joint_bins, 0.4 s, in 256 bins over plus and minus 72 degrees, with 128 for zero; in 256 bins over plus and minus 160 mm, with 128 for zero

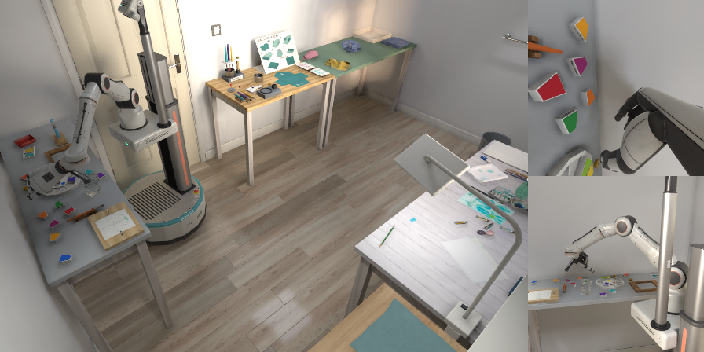R joints -40 45 76 -90 73 30, 725 267 104, 15 -74 -65, 98 19 2, 49, tips 21 18 177, 21 115 178, 9 62 105, -14 57 93, -30 56 84. Torso joints 508. Base. Camera 939 1868 1196, -58 -51 -64, -66 75 0

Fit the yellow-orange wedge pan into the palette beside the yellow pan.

122 136 113 131 110 119 91 128 128 128 128 128 128 128 128 128 128 128 128 128 128 128 128 128 128 128
